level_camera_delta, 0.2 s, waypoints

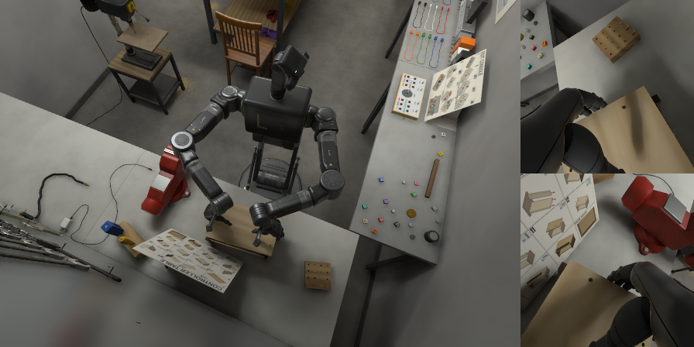R -198 1205 296, 29 94 -18, -88 34 33, 96, tips 15 -12 123, 21 103 125, 4 105 126, -13 105 121, -28 104 102. L 19 1204 231, -34 94 0, -92 -34 20, 96, tips 16 12 123, 21 -104 125, 4 -105 125, -12 -106 122, -28 -104 102. Base. Camera 1380, -1 91 41, 100 1 0

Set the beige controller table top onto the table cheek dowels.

R505503483499501495489t500500500i499489503m500474500r500481502l500501500 L476503492502500504490t500500501i500512503m500526501r500519503l500500500
